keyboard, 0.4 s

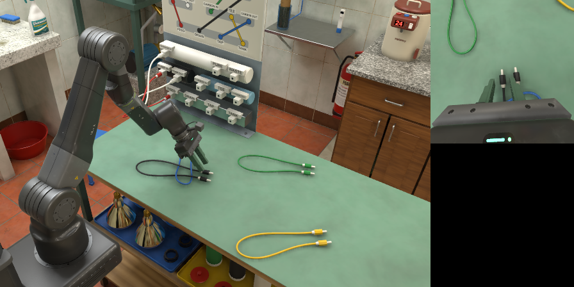R -29 937 1113, 52 84 -18, -32 0 -95, 32. Base. Camera 979, 1 60 80, 100 -2 0

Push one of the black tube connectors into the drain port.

> d8 f22 s3
